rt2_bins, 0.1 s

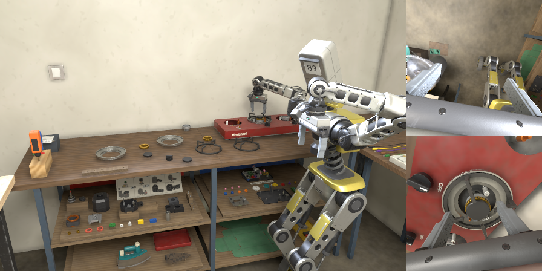R 29 -733 145, -13 -12 -98, 67 -74 0, 75. L 321 346 344, 0 0 -100, 0 -100 0, 110. Base. Camera 953 1283 789, -24 -90 -35, -97 26 1

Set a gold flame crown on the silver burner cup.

0 147 131 128 129 128 130 81 128 128 128 128 128 128 0 128 128 128
